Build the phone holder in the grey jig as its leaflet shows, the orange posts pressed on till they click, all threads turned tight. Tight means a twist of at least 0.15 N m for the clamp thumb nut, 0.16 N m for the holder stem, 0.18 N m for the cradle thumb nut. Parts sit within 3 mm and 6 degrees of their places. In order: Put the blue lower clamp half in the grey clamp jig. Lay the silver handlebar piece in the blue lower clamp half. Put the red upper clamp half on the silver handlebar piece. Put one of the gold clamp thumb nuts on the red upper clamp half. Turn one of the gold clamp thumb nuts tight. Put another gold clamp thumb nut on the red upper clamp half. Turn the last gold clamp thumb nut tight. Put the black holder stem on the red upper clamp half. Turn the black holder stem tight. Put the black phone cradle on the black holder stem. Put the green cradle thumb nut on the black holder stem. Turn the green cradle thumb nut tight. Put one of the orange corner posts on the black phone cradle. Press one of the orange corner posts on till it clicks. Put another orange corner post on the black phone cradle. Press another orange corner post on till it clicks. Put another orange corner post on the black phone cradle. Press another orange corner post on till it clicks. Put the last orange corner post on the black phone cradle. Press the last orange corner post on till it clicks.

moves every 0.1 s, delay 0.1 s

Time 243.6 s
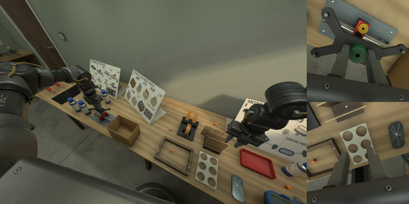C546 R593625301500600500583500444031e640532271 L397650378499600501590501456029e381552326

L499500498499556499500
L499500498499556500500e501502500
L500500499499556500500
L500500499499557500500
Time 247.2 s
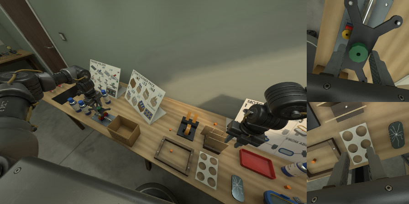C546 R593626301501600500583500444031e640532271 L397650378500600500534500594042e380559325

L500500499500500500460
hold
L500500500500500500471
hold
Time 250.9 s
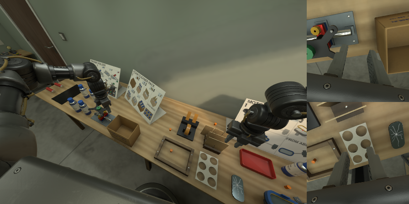C546 R593626301501600500583500444031e640532272 L428641363500600500563501422035e386546329

L556501472499503500500e533500519
L555500472
L555500473500502499500
L556500472500503500500
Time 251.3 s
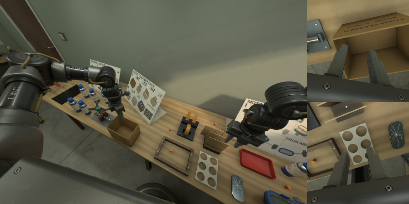C546 R593625301501600500583500444031e640532271 L452641351499600500561500420035e401547337

L556501472
L556507472500502500500
L556514473500502499500e556509512
L556520472499503499500
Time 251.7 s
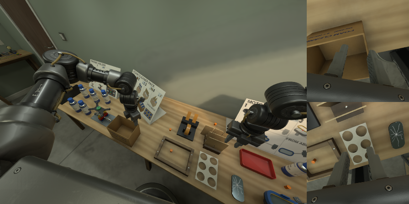C546 R593625301501600500583500444031e639532272 L476643339499600500558501418035e425550344

L555522472
L555525472500502500500
L555527473500502500500
L555529472500502499500
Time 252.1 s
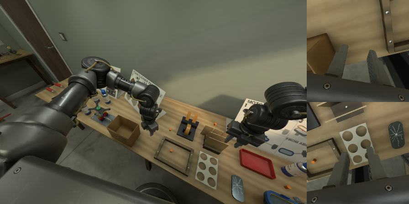C546 R593625301501600500583500444031e640532272 L501653327499600499555500416035e453560343

L554530472500502499500
L549530476501502499500
L542530479501502500500
L529528485
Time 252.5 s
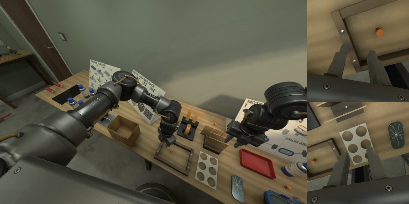C546 R593625301501600500583500444031e639532272 L523666315499600499553500415035e475572335

L517524492500501499500
L507515497
hold
hold
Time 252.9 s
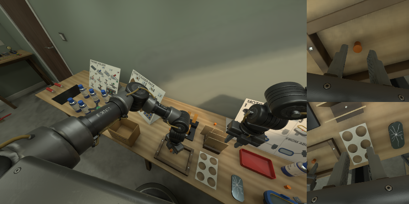C546 R593625301500600500583500444031e639532272 L530675312499600499552500414035e480577332

hold
L500511501501500500500
L500520501
L500515500
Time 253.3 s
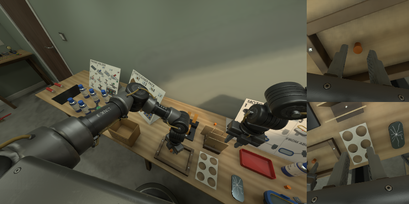C546 R593625301500600500583500444031e639532272 L530678312499600500552500414035e480580331

L500505500
hold
hold
L500500500500500500465
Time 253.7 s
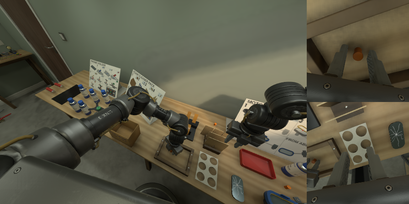C546 R593625301500600500583500444031e640532272 L530680312500600500552500414035e481581330

hold
hold
hold
hold
